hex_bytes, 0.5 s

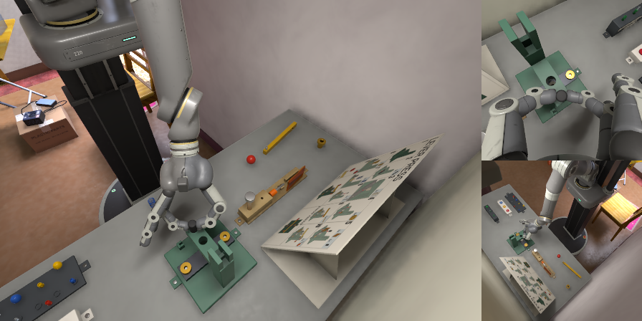R -110 547 257, 5 81 -59, -100 -1 -9, 13, tips 0 -20 157, 30 99 175, 0 16 160, -30 99 175. Camera 667, 0 76 64, 100 0 0

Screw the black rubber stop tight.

7FA8037FC73A7F1923FFF8007E681180080080080081D80D8007E7803
